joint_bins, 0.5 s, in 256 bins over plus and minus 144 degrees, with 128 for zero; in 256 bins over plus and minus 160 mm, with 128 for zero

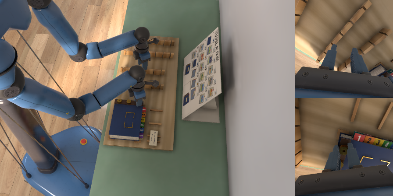R joints -37 22 76 0 -98 -165, 470 81 78, 0 0 -100, 37 -93 0, 21. L joints 11 10 99 0 -109 -164, 483 296 107, 1 0 -100, 46 -89 0, 37. Torso joints 751. Base. Camera 545 -805 1399, -2 57 -82, 100 4 0

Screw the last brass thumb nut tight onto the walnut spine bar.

128 128 128 128 128 178 1 128 128 128 128 128 128 100 128 128 128 128
